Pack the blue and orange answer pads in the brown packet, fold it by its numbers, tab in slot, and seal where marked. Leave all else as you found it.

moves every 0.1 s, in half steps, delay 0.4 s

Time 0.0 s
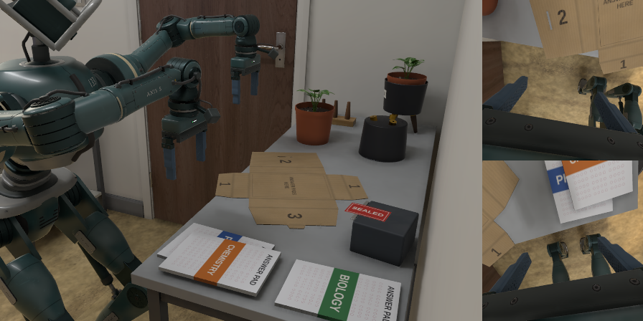C522 R469600498500600500454500411110e421557440 L503589604500600499454499411110e443543648

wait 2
L504500497500502498500
L509502494497506494500
L515504491496512491500e498504502
L520504486495518487500e498502502
L525502483495522483500e498502502
L533502478494526479500e499508504
L538500475493530475500e497508505
L541496468493534471500e499508504
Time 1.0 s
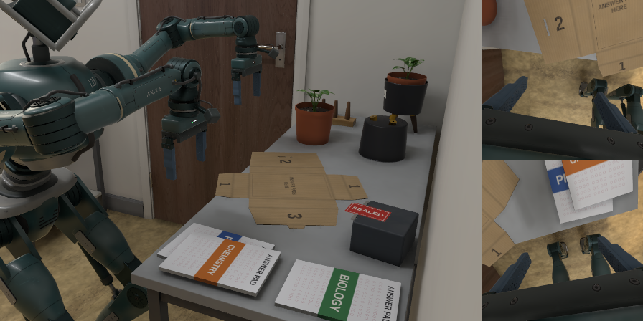C522 R469600498500600500455500411110e421557440 L505589603505600497448500414110e443544648

L544492463493540465500e497508505
L547488457495544460500e499512504
L548482452496548456500e499516506
L549474446499552451500e499514506
L546466441502556445500e499514506
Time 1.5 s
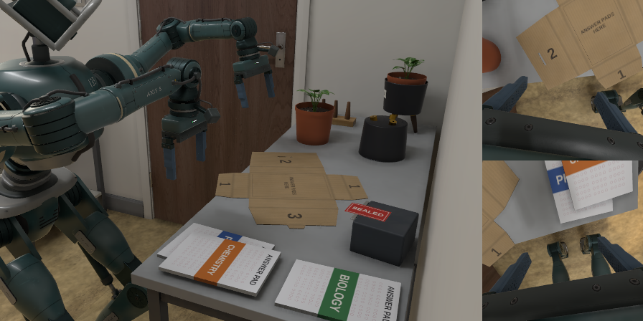C522 R469600498500600501455500411110e421556440 L514589596525596487429509431110e443545649

L543456433503558438500e499516506
L534446429504558434500e499516506
L525436426507560430500e499516506
L518428430512558423500e497512505
L514426445519552417500e491506506
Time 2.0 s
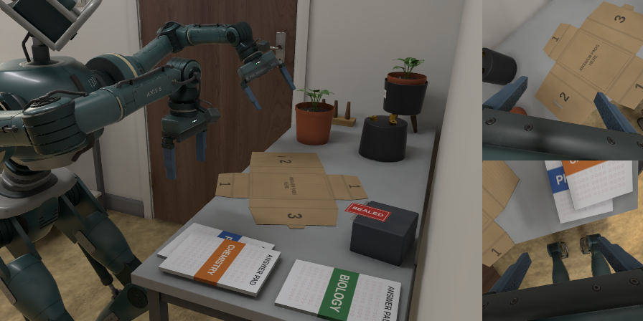C522 R469600498500600501455500411110e421557440 L526582582553578468416544468110e443548650

L513426473528542411500e479490506
L508430501536534410500e467482508
L501434514544530407500e459478510
L493434516551528401500e463480507
L491430508555526400500
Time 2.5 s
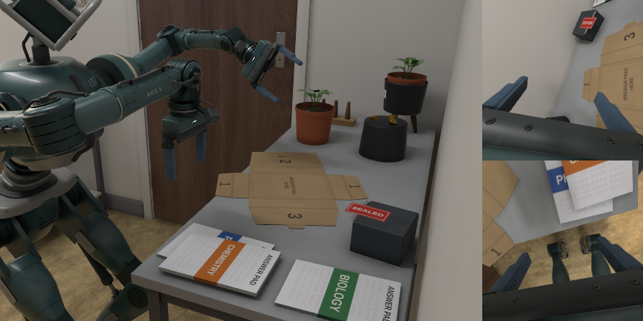C522 R469600498500600501455500411110e421557440 L532565565571539442459591511110e442551652

L487434496557526402500
L483448487560528406500
L476466482563530411500
L472484479566530415500e505488493
L469500477568530418500e511496494
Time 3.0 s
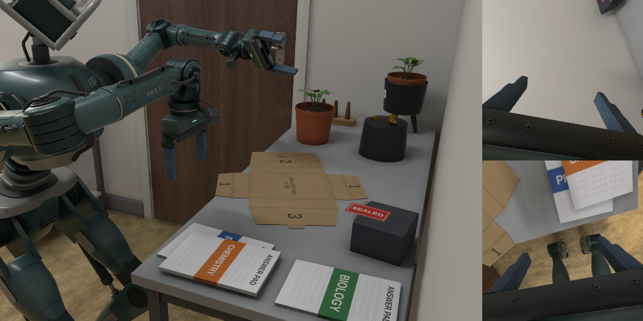C522 R469600498500600501455500411110e421556440 L531547568572501431546573550110e433546653

L472520479569532422500e513494494
L475536486568534428500e515490491
L479552496569534434500e515492491
L483562509570534438500e513494492
L488570521569534445500e513494492
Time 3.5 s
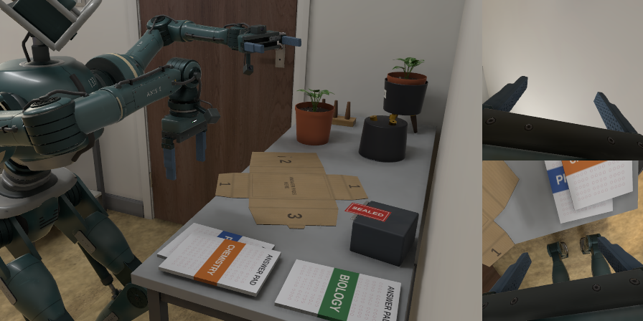C522 R469600498500600500455500411110e421557440 L524542563548499412587485547110e434543652

L494574534568534451500e513492492
L500574545567532457500e513492492
L504572554566532463500e512492490
L507570562566532470500e512494490
L504562566564532474500e511494492
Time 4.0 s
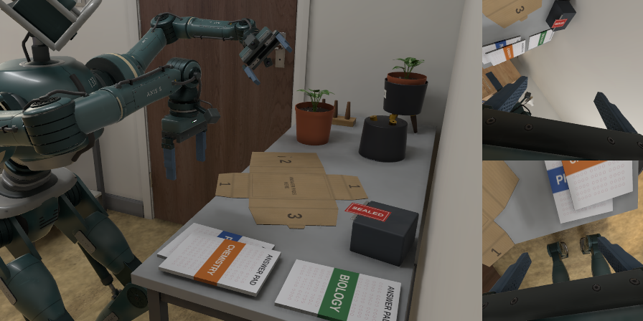C522 R469600498500600501455500411110e421557440 L519557565527534410566425491110e437541649

L490554567565540476500e507490493
L471544562565550478500e501486492
L457534555562556484500e497484492
L452522549557558489500e497482492
L458514546550554495500e497482492
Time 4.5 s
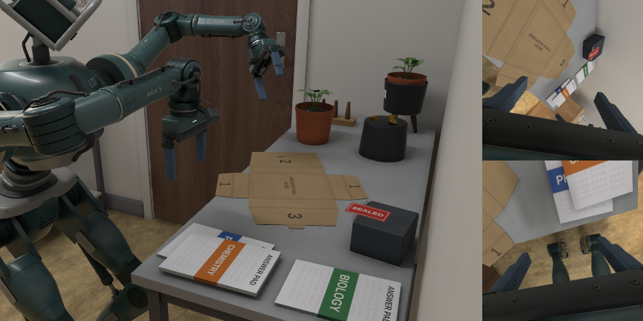C522 R469600498500600501455500411110e421557440 L520575580519574435530433433110e441540647

L463508543542548498500e497484492
L469504540536540499500e497488492
L474498535533534500500e497490494
L479496530527528501500e499490494
L484496525521520502500e499492496
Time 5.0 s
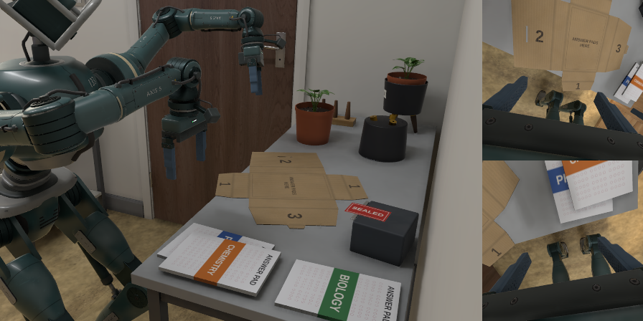C522 R469600498500600501455500411110e421556440 L509582594506596472481474405110e440536646

L487498519517516503500
L492498514511510502500
hold
hold
L500500500500500500500
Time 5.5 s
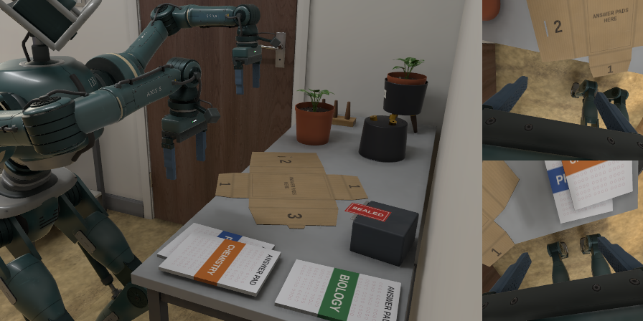C522 R469600498500600501455500411110e421556440 L504581603501600496457496410110e439533644

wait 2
B502501501
B510506502
B522514505
B535522507
B544528510
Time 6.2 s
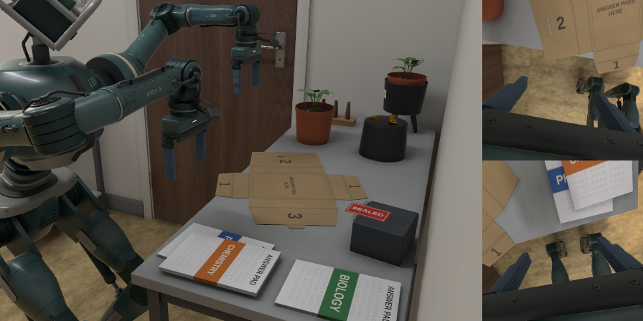C522 R469600498500600501455500411110e421557440 L503581604500600499454499411110e439533644

B551531511
B553533512
B553533512
B549531511
B542527510
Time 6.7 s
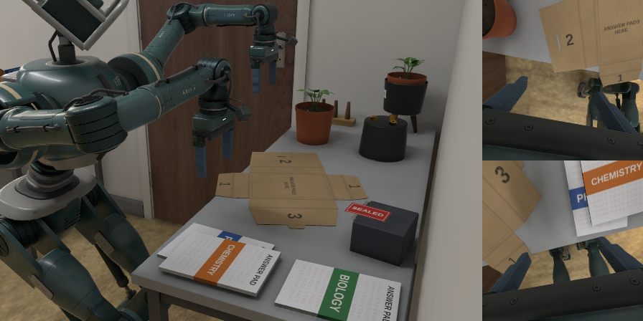C522 R488600502500600501457501410110e438557442 L520581609500600499456499410110e452533647

B533521508
B521513505
B509505502
hold
hold
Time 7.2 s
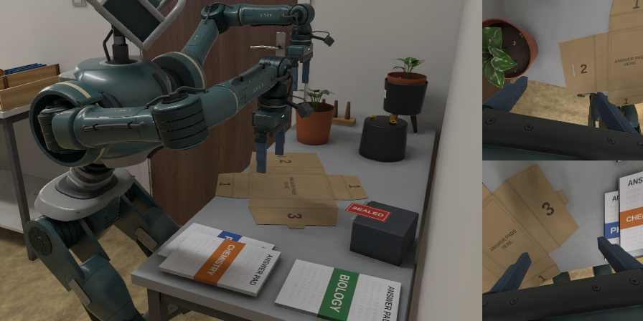C522 R521600510500600500461500408110e478557449 L548581618500600499460499408110e482533653

hold
hold
hold
R494500487500500500460 L495500487500500500460
R485502472500500500460 L488502470500500500460
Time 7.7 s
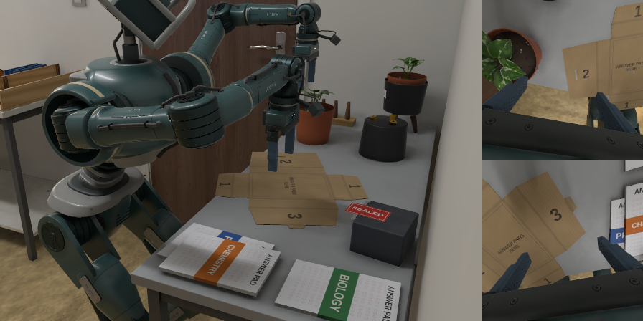C522 R523600510500600500461500408110e480557449 L550581618500600499460499408110e484533654

R470504447500500500460 L480504445500500500460
R456506425500500500460 L474506425500500500460
R448508408500500500460 L470506414500500500460
R445508400500500500460 L467506410500500500460e510464468
R443508399500500502460 L467506410500500500460e511460461
R441506399498500502460 L467506410498500500460e517464460
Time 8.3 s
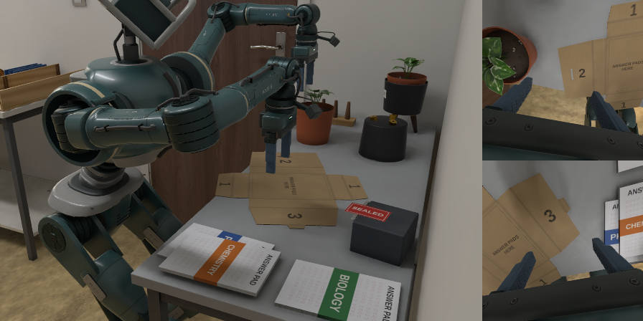C522 R520601505500600500461500408090e477557443 L548582612500600499460499408091e484531653

R443508401498500502460 L467506410498500502460e528480466
R443508401498500500460 L467506410498500502460e537492469
R443512401500500500464 L467508410498500500463e540494464
R443514401 L465506411e541492460
R443524403 L466506413e540488454
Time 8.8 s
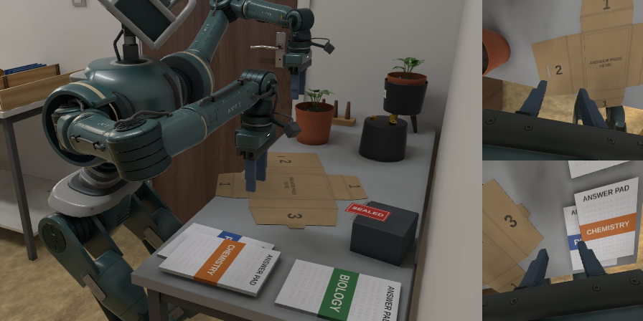C522 R506603479500600501461501408045e457561423 L540583590501600500460500408046e488522644

R444534407 L469506418e540492450
R450542414 L478506437e536500461
R454544425 L486504458e530508476
R466534445 L492500481e519508490
R479522465498500502500 L497500494500500502500e506504497
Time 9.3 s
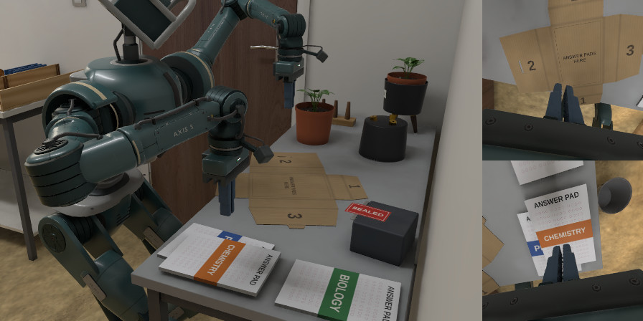C522 R492606453501600501461501408000e430566411 L531585567500600500460500408001e498519634

R491510483 L500500500
hold
hold
hold
hold
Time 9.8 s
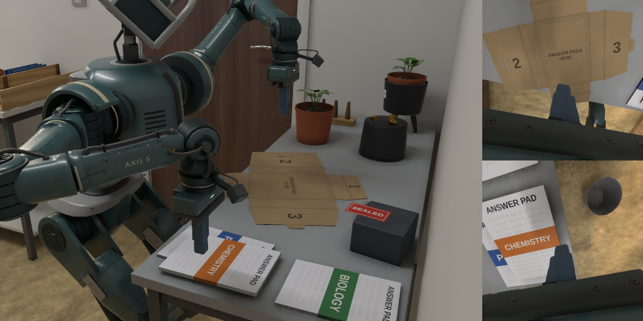C522 R481615436500600500461501408000e412570409 L528586558500600500461500408000e504519628

L502500502500498500500
L505498507498496498500
L509496517498492498500
L511494526498490498500
L516492534497486496500e481506530
L518492541495482497500e476508535
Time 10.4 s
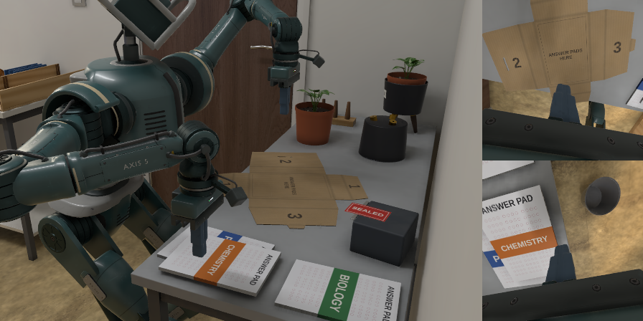C522 R481616436500600500461500408000e411571409 L528586558500600500461500408000e504520628

L519492547493478497500e473514542
L520496555491476498500e472522548
L519498560492474499500e469528552
L515502560490474500500e469536552
L513508559488474502500e469544554
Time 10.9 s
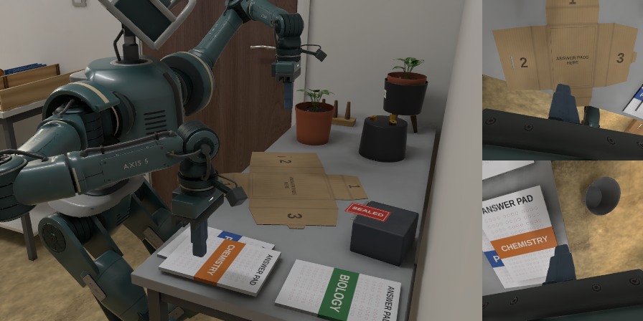C522 R481616436500600500461500408000e411571409 L532584566502600497473498404000e500522634

L509514557486474503500e471552554
L505522552485474505500e475562553
L502528542483478507500e480570548
L500536531481480510500e489578541
L495540519482484511500e496582533
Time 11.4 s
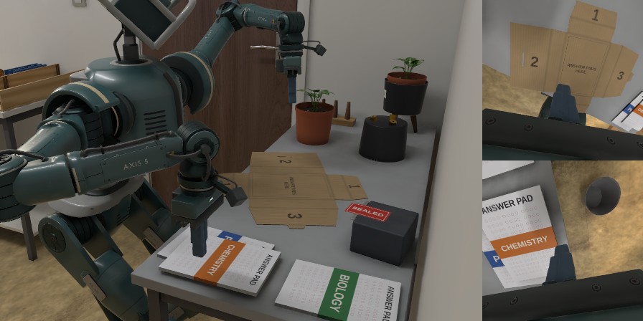C522 R481616436500600500461500408000e411571409 L536585581504599487496488401000e492530648

L492544503482488513500e508586523
L490546488482494513500e515590516
L488548470484498513500e525586505
L486544456486504513500e539582493
L484540444488510512500e548582483
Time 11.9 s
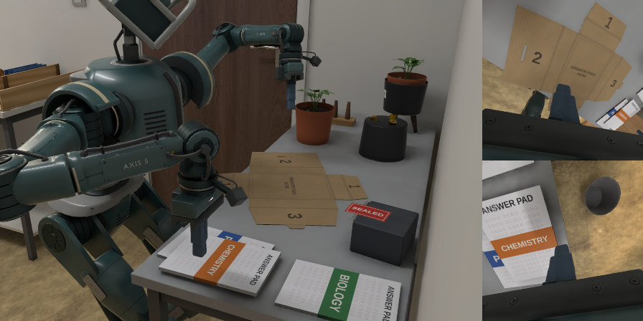C522 R481616436500600500461500408000e411571409 L535593589500596472515472405000e488550661

L480534435492514512500
L476530427496518509500e564556460
L475524421497520505500e561528454
L470516416500524502500e564514452
L467514419504526499500e568514441
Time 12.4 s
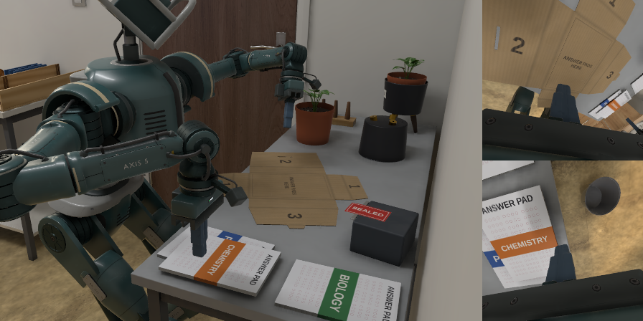C522 R481616436500600500461500408000e411571409 L532604579488591460516462409000e495572661

L469510430509524496500e564506439
L468506437511524492500e561494434
L469506445512524490500e555484435
L473506452514522487500e549476434
L476504460516522487500e544472439
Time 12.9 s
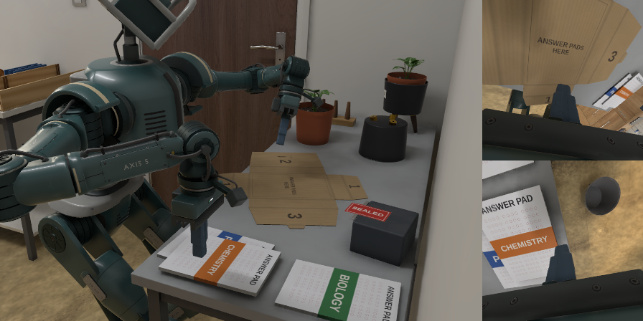C522 R481616436500600500461500408000e411571409 L525609559478591464499463407000e512583648

L480504467516518485500e536466442
L483506475516516485500e529460448
L486504480515514483500e525462449
L491502485516512485500e519462458
L494502489514510485500e514464465
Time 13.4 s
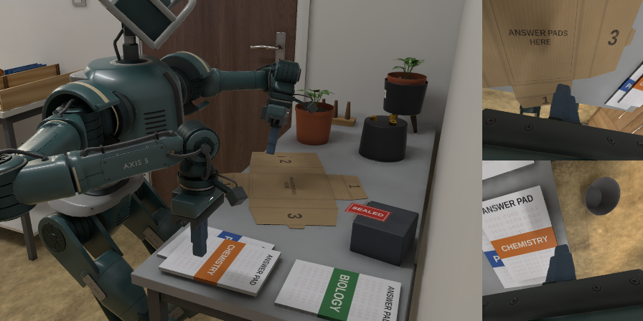C522 R481616436500600500461500408000e411571409 L518611546483597483475479406000e528577628

Re498498500 L497502492510508488500e509468470
L497500496508506490500e506476477
R500500500 L500502498507504493500
L500502498505504495500
hold
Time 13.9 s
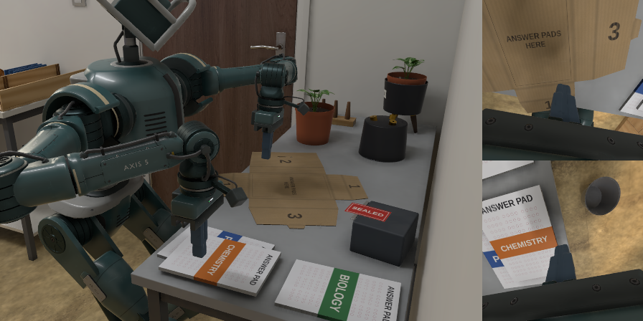C522 R481616436500600500461500408000e411571409 L515612542495600496464494407000e533569618

hold
hold
L496502489
L491504473
L484510448
L481512428e514492420
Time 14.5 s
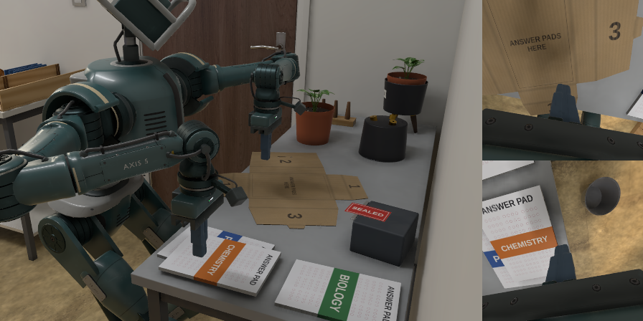C522 R481616436500600500461500408000e411571409 L515612542500600500460500408000e534565614

L475516411
L474516403
L473518399
L473518399
L471516400
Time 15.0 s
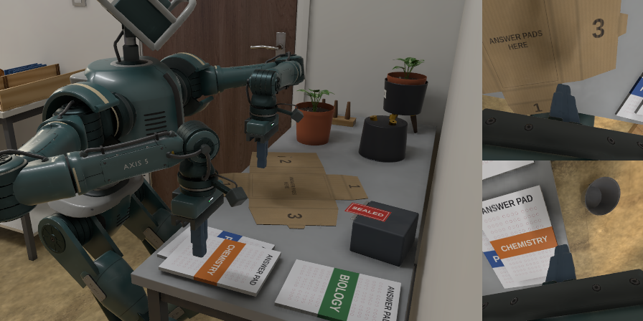C522 R481616436500600500461500408000e411571409 L512614530500600500461500408000e536565603

R500502500 L471516400
R500510498 L473518399
R500520498 L474520401
R497536496 L477526411498500498500
R497546496 L480532422
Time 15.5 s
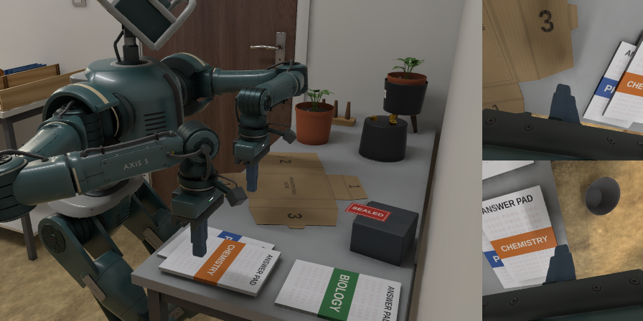C522 R481616436500600500461500408000e411571409 L505618503500600501461500408000e535566575

R497542496 L486530448
R499528496 L494522469
R500514498 L499512486
hold
hold
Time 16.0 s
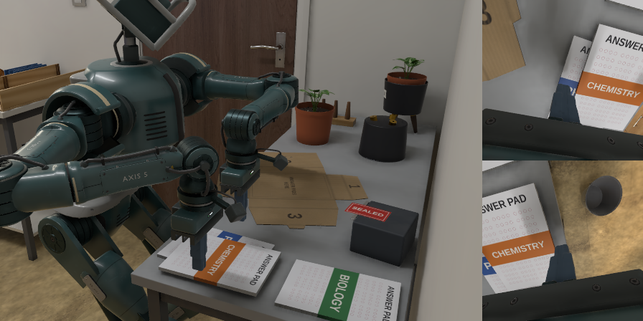C522 R481624435500600500461500408000e410573409 L499625481500600500461500408000e526569552

hold
R503506504 L498508500
R503514506 L498516500
R503526508 L498528498
R503532506 L499534496
R503528504 L500532498
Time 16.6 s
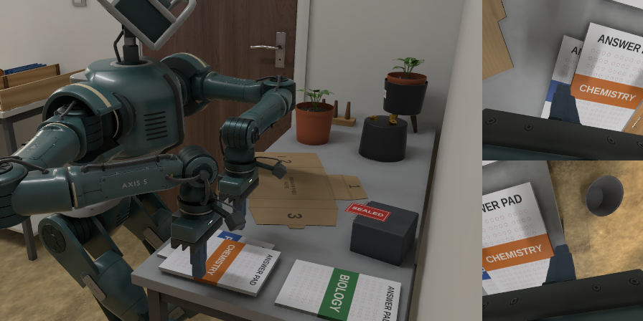C522 R481627434500600500461500408000e410574409 L498627478500600500461500408000e524571549

R500520502e502498500 L500522498
R503510506 L497510494
R504504509 L496504491
R505500513 L496500489500498500500
R506500513 L495500487
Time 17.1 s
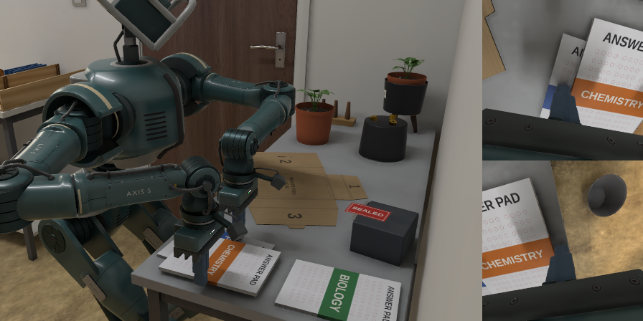C522 R482633436500600500461500408000e411575409 L498634477500600500461500408000e524574548

R506498509 L494498491
R504494509 L494496491
R504488509 L494488491
R504480509 L494478491
R504468509 L494464491
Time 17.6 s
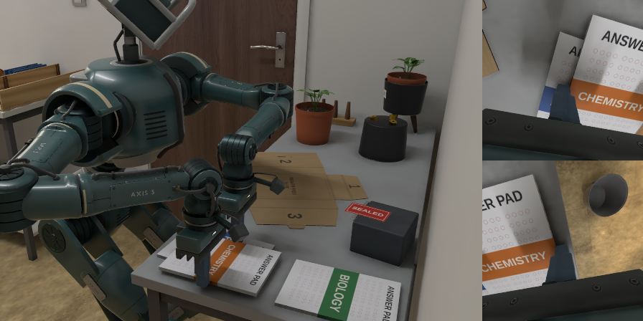C522 R482634437499600499460499408000e413575409 L497635476501600501462501408000e522574546

R504458509 L494456491
R504462509 L492460491
R504472509 L492472491
L495484493
hold
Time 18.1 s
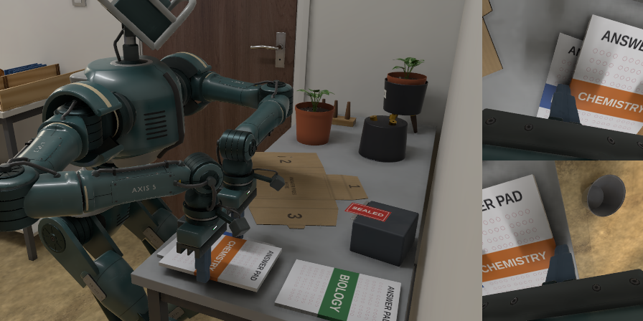C522 R482630437499600499460498408000e413574409 L497632476501600501462502408000e522573546

hold
L494496491
R504498511 L495496493
R507498517504498497500 L496496501
R513498528504496497500 L500498510
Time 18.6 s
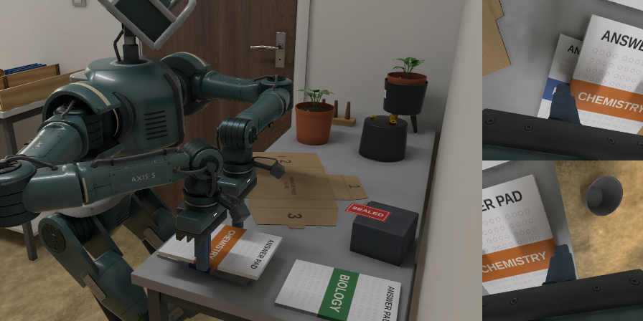C522 R482625437499600498460498408000e413573409 L497626476501600501462502408000e522570546

R524498544504494497500 L507498529496496503500
R534500563504492497500 L517498548496492503500
R544502583504490497500 L525500569496492503500
R552502596504490499500e598496514 L529500582496490503500
R556502604504488499500e604494522 L530500588496490503500
R556500606504488497500 L533500590496490503500
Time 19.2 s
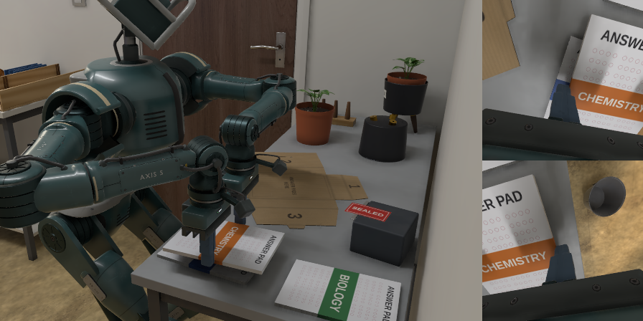C522 R485625442499600499463498407000e417573409 L499626481501600502463502407000e525570549

R556502606506488497500 L533502590496490503500
R558502605506488497500 L533502592496488501500
R556502608506488497500 L533500590496488501500
R556500608504486497500 L535500591496488501500
R556500608504486497500e590496567 L535500591496490503500
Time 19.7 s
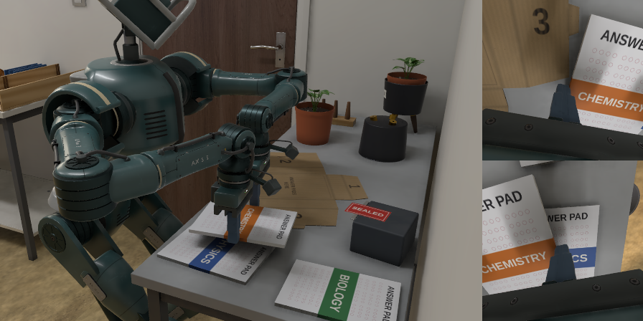C522 R498626465499600498471498404000e440572413 L508627505501600502472502404000e535569571

R556502608506488497500 L535500591496490503500
R554502608506488497500 L535500589496490501500
R554502608506488497500 L535502589496488501500
R557500610506488497500 L535502591496488501500e463500607
R556500608506488497500 L537500591496490501500e454496606
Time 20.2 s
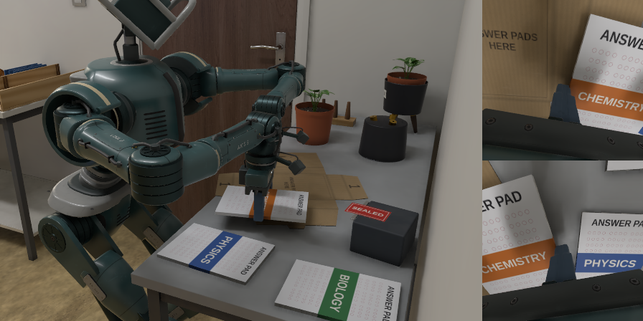C522 R511627489499600498481497402000e465573428 L518628530501600501482502402000e537570599

R554502608504488499500 L537500591496490501500
R550504605504488499500 L537502589498490500500
R544508594 L532508575498492498500
R534512575506494497500 L527512558
R522514555 L519512539
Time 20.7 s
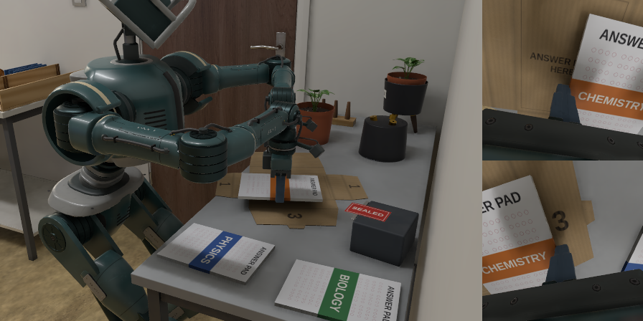C522 R525627514499600498491498400000e482573449 L527629555500600501492501400000e529571627

R513510538 L512510522
R504504524 L505504507498500500500
hold
R500498510
hold
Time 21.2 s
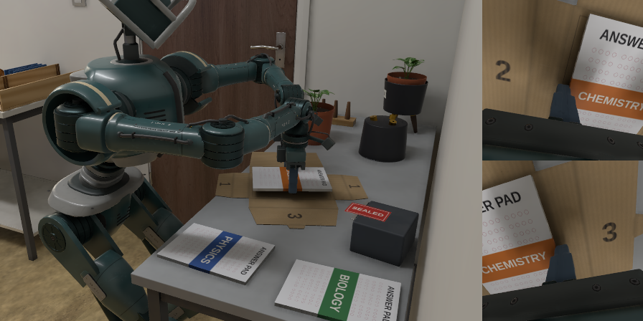C522 R534630531499600498496498400000e490575470 L534632572500600501497501400000e517572644

L499498492
R498502511 L497502494
R496508513504498499500 L497508496
R494516513504496499500e503502506 L497514496
R494520513 L497518496
R494516513 L497516496
R496512511 L499510496
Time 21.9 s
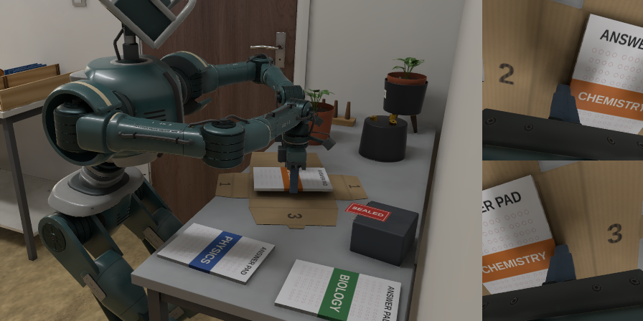C522 R534631532500600499496499400000e490576472 L534633573500600501497501400000e516573645

R499506504502498500500 L500504500
R499502496 L499502506
R498498490 L500498512
R497492486 L499494514
R498482490 L499482508
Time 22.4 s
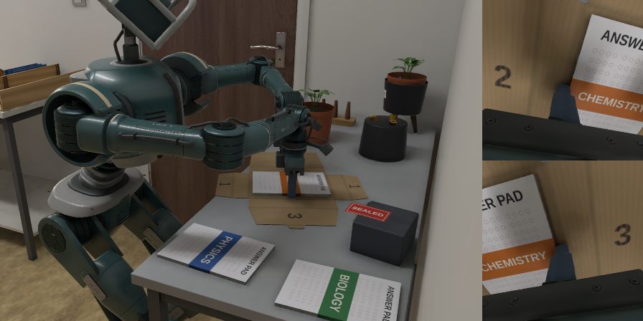C522 R534635533500600499498499400000e490577472 L534637574500600501497501400000e515574646

R496472491 L498472498500502500500
R485468472500504500500 L489468474500504500500e517486485
R468470449500508500500 L478470449500508500500
R452480426502512500500 L468478427500510500500
R441490413500514500500 L462488414500512500500
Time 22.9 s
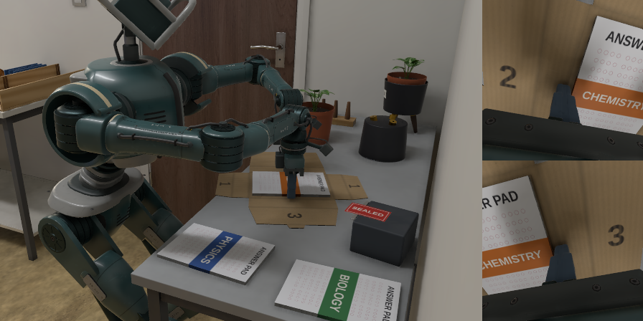C522 R533634531500600500498500400000e490577469 L534635576500600500497500400000e513574648

R438492408500514502500 L458494406500514500500
R436494408500514502500e468502445 L458494404500514500500e556490406
R436494408500516502500e436496408 L460494404498514500500e551488401
R436494406502516500500e428492409 L460494406498514500500e542492395
R436494406500514500500e421494415 L458494406500514502500e534492396
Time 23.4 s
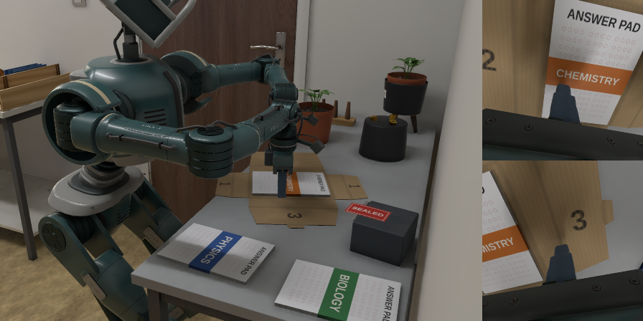C522 R524628517501600500491500400000e484574452 L528629562500600500490500401000e522572638

R436494408498514502500e415496426 L458492406500514500500e526496389
R436494408500514502500e406498432 L460492406498514500500e516496389
R437494410500514502500e401496435 L460494404498514500500
R437496410498514500500 L460496406500514500500
R439494410498514500500 L460494406500514500500
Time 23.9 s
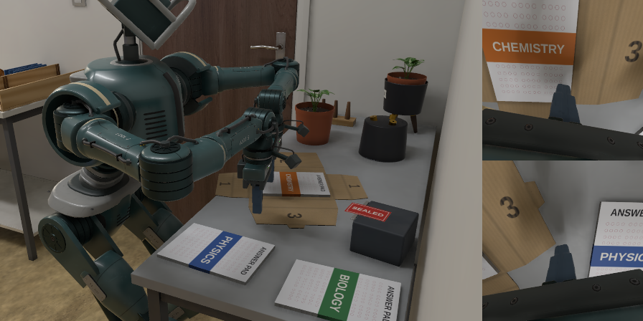C522 R508626493501600500478500403000e467573429 L517627538500600500477500403000e535570611

R439492410500514500500 L460492406498514500500
R439496412500514502500 L460496406498514500500
R442508417500514502500 L463508411498512500500
R448520426498512502500 L467520421500510500500
R462526446498510500500 L475524444500508500500
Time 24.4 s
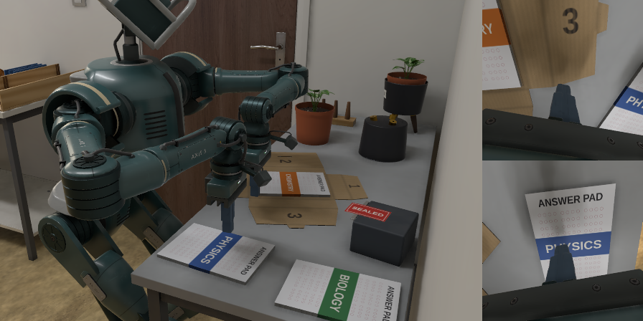C522 R491624469501600500465500406000e440572413 L507626513500600500465501406000e537569582

R478522469 L486522466
R492512487500502500500 L495514487498502500500
R497504496
L500500500
hold
